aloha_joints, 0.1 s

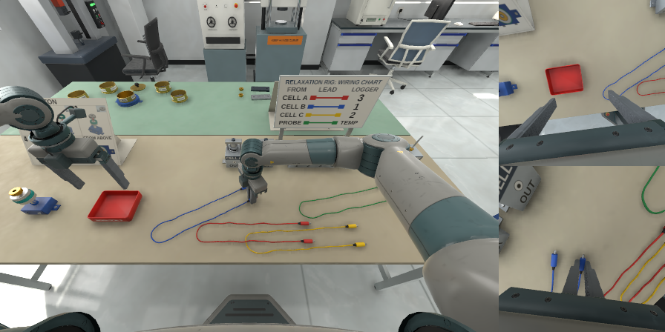R joints 71 18 -95 101 -110 83 -33, 529 -9 835, 0 0 -100, -88 -47 0, 12. L joints -33 117 17 121 101 -63 40, 464 450 1027, 0 0 -100, 0 -100 0, 128. Torso joints 767. Base. Head 0 49. Camera 134 2 1490, 66 0 -75, 0 -100 0
[-0.578, 2.036, 0.300, 2.109, 1.760, -1.101, 0.697, 1.00, 1.246, 0.309, -1.658, 1.756, -1.912, 1.452, -0.579, 0.10, 0.767, 0.000, 0.000, 0.000, 0.000, 0.850]

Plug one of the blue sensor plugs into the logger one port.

[-0.577, 2.036, 0.300, 2.109, 1.760, -1.101, 0.697, 1.00, 1.259, 0.312, -1.650, 1.770, -1.898, 1.464, -0.573, 0.00, 0.767, 0.000, 0.000, 0.001, 0.001, 0.851]
